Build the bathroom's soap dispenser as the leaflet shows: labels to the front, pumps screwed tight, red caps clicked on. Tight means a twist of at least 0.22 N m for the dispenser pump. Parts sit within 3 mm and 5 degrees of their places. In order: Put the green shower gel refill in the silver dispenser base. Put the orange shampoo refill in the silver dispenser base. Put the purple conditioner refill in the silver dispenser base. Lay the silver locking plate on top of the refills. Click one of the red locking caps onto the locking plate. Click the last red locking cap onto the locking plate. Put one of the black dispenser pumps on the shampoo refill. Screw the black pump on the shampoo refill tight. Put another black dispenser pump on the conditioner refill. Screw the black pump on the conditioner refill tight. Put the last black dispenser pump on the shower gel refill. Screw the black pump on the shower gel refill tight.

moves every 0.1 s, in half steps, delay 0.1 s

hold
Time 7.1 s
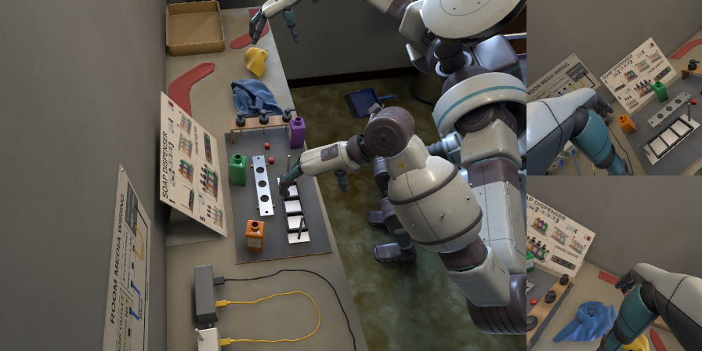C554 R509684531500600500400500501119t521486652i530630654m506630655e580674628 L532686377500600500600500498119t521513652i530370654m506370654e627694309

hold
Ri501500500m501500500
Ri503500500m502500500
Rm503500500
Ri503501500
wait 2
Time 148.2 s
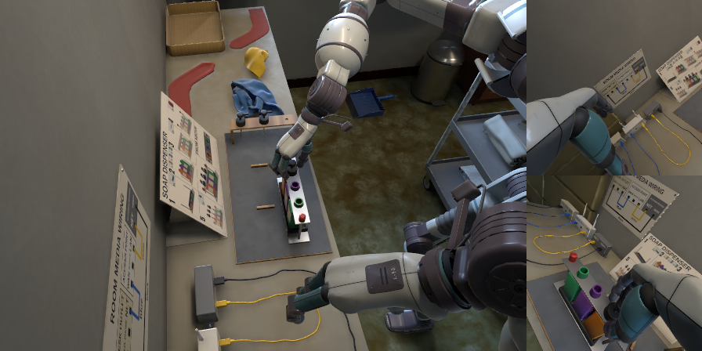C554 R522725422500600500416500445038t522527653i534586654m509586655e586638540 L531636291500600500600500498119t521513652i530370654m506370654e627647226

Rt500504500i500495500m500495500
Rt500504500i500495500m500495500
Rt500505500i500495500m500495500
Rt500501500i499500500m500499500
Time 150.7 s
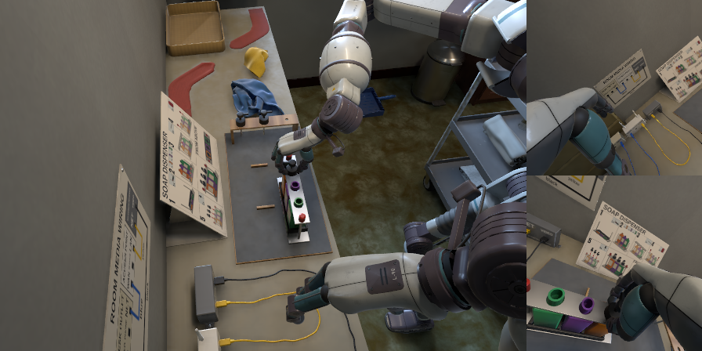C554 R522725422500600501400500508025t520533653i534579654m508579654e577647530 L531636291500600500600500498119t521513652i530370654m506370654e627647226

R500498500498492499500t497500500i500499500m500501500
R500498500t496500500i500499500
Rt497500500i499500500m500501500
Rt498500500m500501500
Rt499500499i500501499m500502500
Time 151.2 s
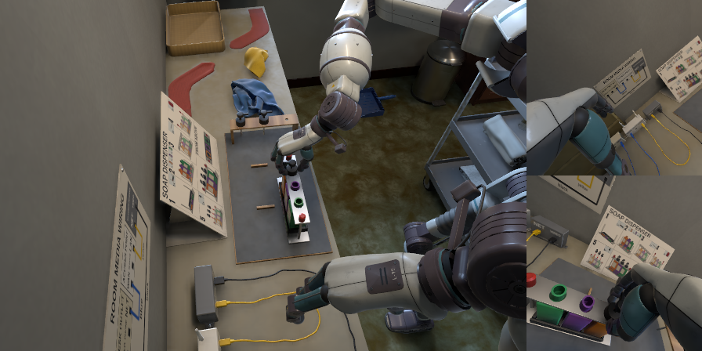C554 R522725422500600500400500504030t517530653i534580655m508581655e578646531 L531636291500600500600500498119t521513652i530370654m506370654e627647226

Rt499496499i500505499m500506500
Rt502493500i500510500m500510500
Rt503490500i500514500m501511500
Rt503490501i500513501m501511500
Rt502490501i500511501m501510500
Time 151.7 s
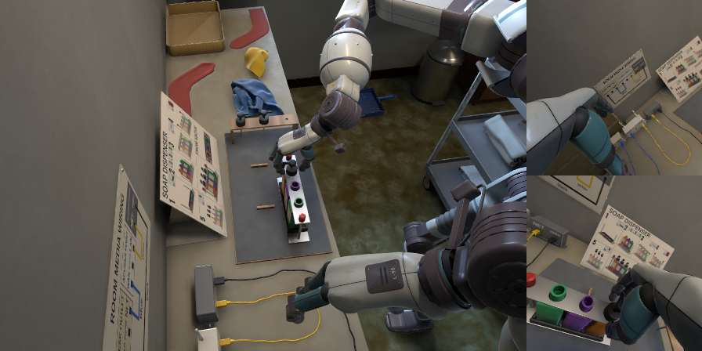C554 R522725422500600500400500504049t519523653i534592654m509592655e578646531 L531636291500600500600500498119t521513652i530370654m506370654e627647226

Ri500507501m500508500
Rt501496500
hold
hold
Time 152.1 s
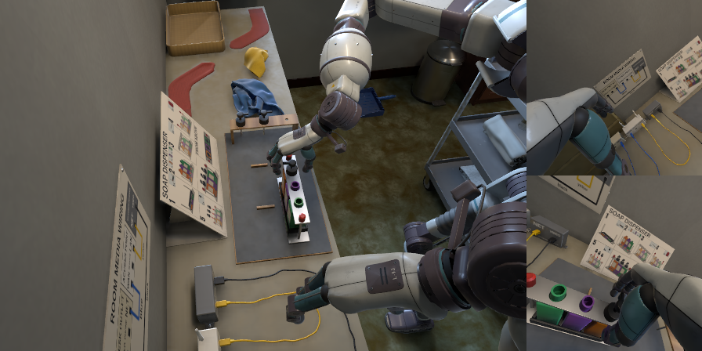C554 R522725422500600500400500504066t521514653i534601655m509601655e578646531 L531636291500600500600500498119t521513652i530370654m506370654e627647226

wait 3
R500488500
R499474502500502500500
R496458516500508500500
R490454533500518500500
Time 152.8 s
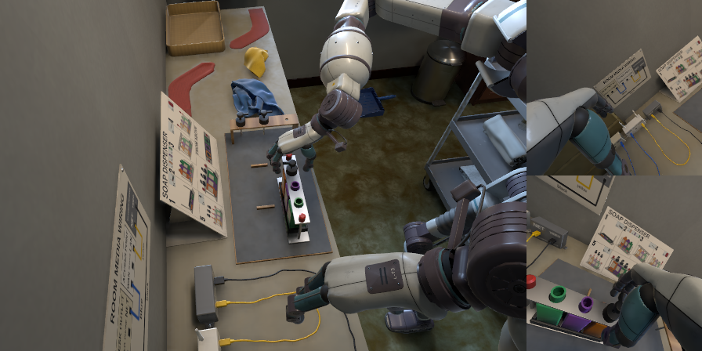C554 R522723422500600500400500505066t521514653i534601655m509601655e578645532 L531636291500600500600500498119t521513652i530370654m506370654e627647226

R479466560500532500500e518478519
R472484581500542500500t500503500i499498500m500498500e522486520
R467498599501552498500t500506500i499495500m500494500e525494524
R464504604503556499500t500510500i500491500m500491500e522502520
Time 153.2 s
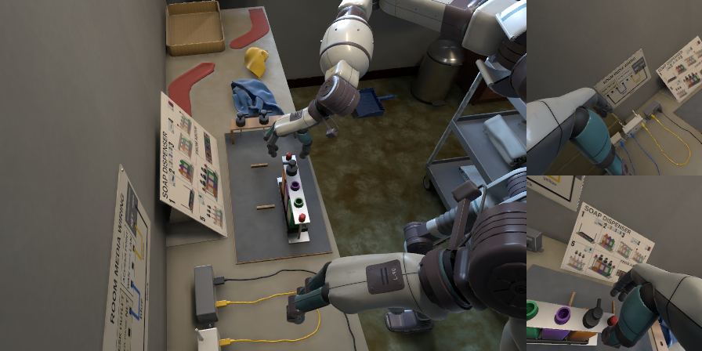C554 R517716436500600499404500529064t521515653i534600655m509601655e583641537 L531636290500600500600500498119t521513652i530370654m506370654e627647226

R463504608502556501500t500511500i500490500m500489500e523500518
R463506608502556501500t500510500i500494500m500495500e518500514
R464506606502558501500t500503500i500494500m500495500e513502510
R464506606503558499500t500503500m500496500e508504506
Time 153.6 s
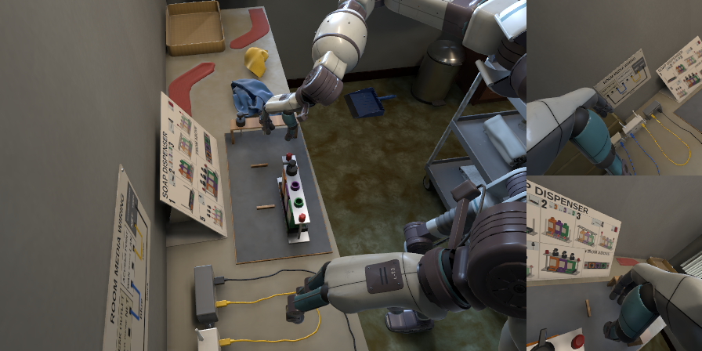C554 R510717457500600499423501564042t521527654i534590655m509590655e587641540 L531636291500600500600500498119t521513652i530370654m506370654e627647226

R464504606503556499500t500501499i500496499m500497499e508502506
R464508606503556499500t501510498i499494498m500495498e505504504
R466510594502550501500t500502500i500499500m500499500e502506501
R473516578502542501500t500504500i500498500m500498500e499508497
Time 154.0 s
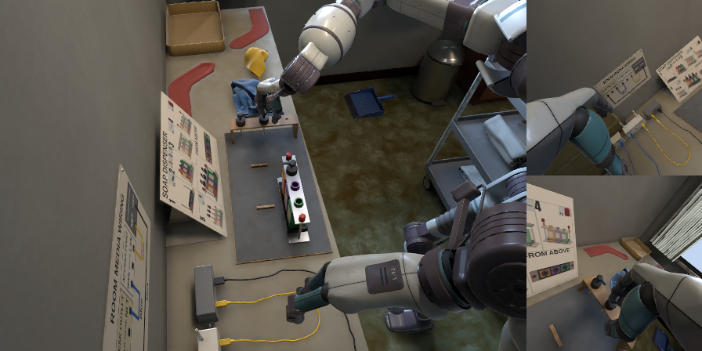C554 R504718476500600499449501586035t521530653i533585654m509586654e589642541 L531636291500600500600500498119t521513652i530370654m506370654e627647226

R483518551502526501500t500496501i501503501m500501501
R491516527503514499500
R497510507i500502500
R497502501502502501500t500499500
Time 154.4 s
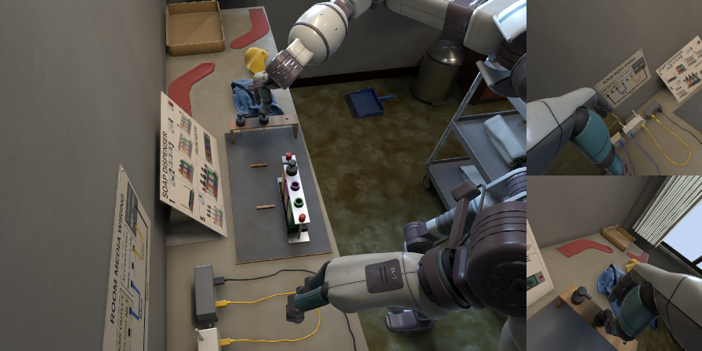C554 R500721488500600499468501595034t521531653i534586655m509586654e589643541 L531636291500600500600500498119t521513652i530370654m506370654e627647226

hold
hold
R500508500500498500500
R500516500
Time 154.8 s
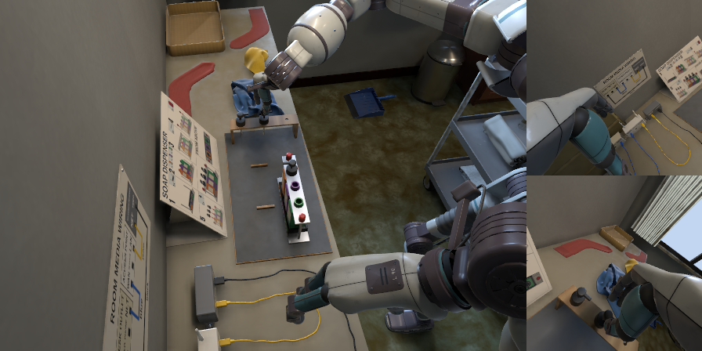C554 R500721488500600500469500595036t522530653i534586655m509586654e589644541 L531636291500600500600500498119t521513652i530370654m506370654e627647226

R501528498500498500500
R501532498t500502500i500499500m500499500
R500530500500498500500t500501500
R500522500t500504500i500498500m500498500
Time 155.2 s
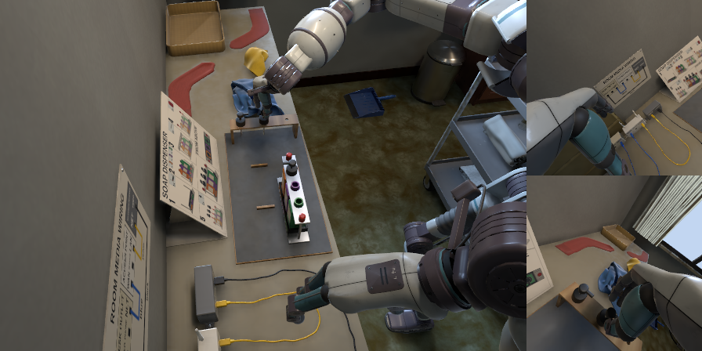C554 R500727488500600500468500595034t522531653i534586655m509585654e588646540 L531636291500600500600500498119t521513652i530370654m506370654e627647226

Rt500501500i500499500m500499500
R500504500
Rt500504499i500498499m500498499
Rt500501500i500499500m500499500
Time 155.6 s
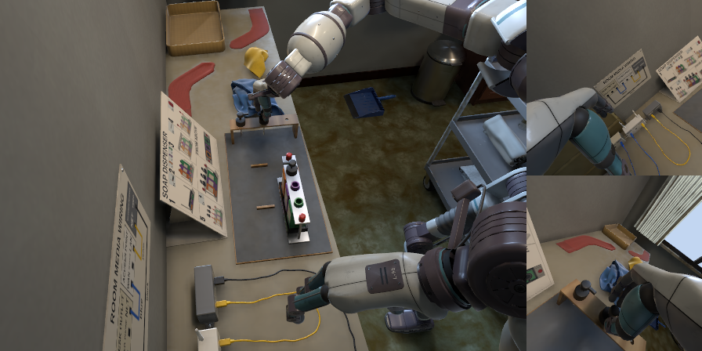C554 R500729488500600500468500595031t522533653i534584654m509584654e588647540 L531636291500600500600500498119t521513652i530370654m506370654e627647226

Rt500504500i500496500m500496500
Rm500496501
Rt500503500i500496500m500496500
Rt499503500i500496500m500495500
